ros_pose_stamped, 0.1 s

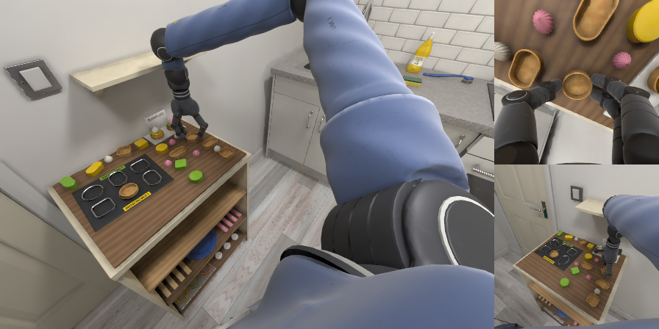R 818 -323 36, 0 -1 -100, 78 62 0, 49, tips 0 -36 177, 15 35 178, -15 36 179. Base. Camera 119 -58 564, 54 -45 -71, -64 -77 0
pose: {position: {x: 0.8183, y: -0.3227, z: 0.0363}, orientation: {x: 0.434, y: 0.901, z: -0.004, w: 0.003}}
gripper: {position: 0.0491}
thumb: {thumb_x: 0.0000, thumb_y: -0.0365, thumb_z: 0.1770}
index: {index_x: 0.0152, index_y: 0.0348, index_z: 0.1781}
middle: {middle_x: -0.0152, middle_y: 0.0355, middle_z: 0.1786}
base: {forward: 0.0000, left: 0.0000, turn_left: 0.000}

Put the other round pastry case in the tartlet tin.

pose: {position: {x: 0.8178, y: -0.3224, z: 0.0377}, orientation: {x: 0.434, y: 0.901, z: -0.004, w: 0.003}}
gripper: {position: 0.0339}
thumb: {thumb_x: 0.0000, thumb_y: -0.0335, thumb_z: 0.1760}
index: {index_x: 0.0152, index_y: 0.0338, index_z: 0.1780}
middle: {middle_x: -0.0152, middle_y: 0.0335, middle_z: 0.1776}
